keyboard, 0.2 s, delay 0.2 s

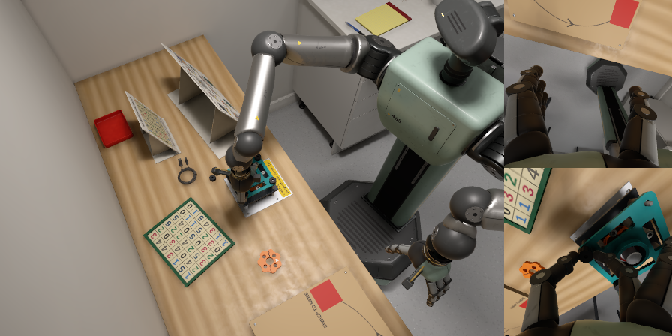R -65 1103 569, 1 100 5, 16 -5 99, 20, tips 0 -23 146, 23 103 128, 0 15 147, -23 103 129. L 368 946 255, 0 100 0, -60 0 80, 126, tips 0 76 145, 23 -74 147, 0 -74 147, -23 -74 147. Base. Camera 1222, -3 86 51, 100 4 0

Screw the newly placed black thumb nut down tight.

R> d1 s1 e25 x16
